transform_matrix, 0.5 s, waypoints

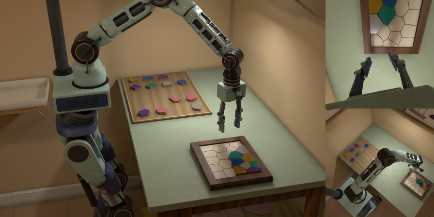R 557 -223 88, 0 -1 -100, -96 -26 0, 63. Base. Camera 39 -1551 907, 16 87 -47, 98 -20 -3
matrix: 0.264 -0.964 -0.001 0.557 -0.964 -0.264 -0.009 -0.223 0.008 0.003 -1.000 0.088; gripper: 0.063
base: 0.000 0.000 0.000

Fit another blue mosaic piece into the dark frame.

matrix: 0.694 -0.720 -0.004 0.537 -0.720 -0.694 -0.003 -0.021 0.000 0.005 -1.000 0.088
